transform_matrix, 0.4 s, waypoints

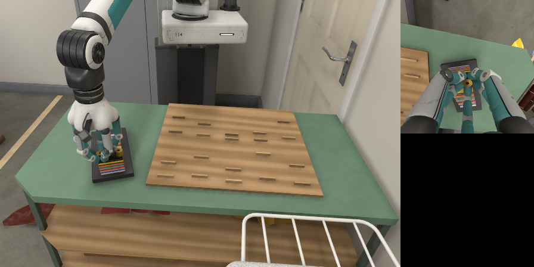R 723 -273 74, 0 0 -100, -80 -60 0, 16, tips 0 -16 147, 15 -6 147, 13 9 147, -8 14 147, -16 -2 147. Base. Camera 1319 -119 540, -81 12 -57, 12 99 3
matrix: 0.603 -0.798 0.001 0.723 -0.798 -0.603 -0.004 -0.273 0.004 0.001 -1.000 0.074; gripper: 0.016; thumb: 0.000 -0.016 0.147; index: 0.015 -0.006 0.147; middle: 0.013 0.009 0.147; ring: -0.008 0.014 0.147; little: -0.016 -0.002 0.147
base: 0.000 0.000 0.000

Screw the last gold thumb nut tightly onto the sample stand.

matrix: 0.598 -0.802 0.001 0.723 -0.802 -0.598 -0.004 -0.273 0.004 0.002 -1.000 0.074; gripper: 0.025; thumb: 0.000 -0.021 0.147; index: 0.020 -0.007 0.146; middle: 0.015 0.016 0.146; ring: -0.013 0.017 0.146; little: -0.021 -0.006 0.147
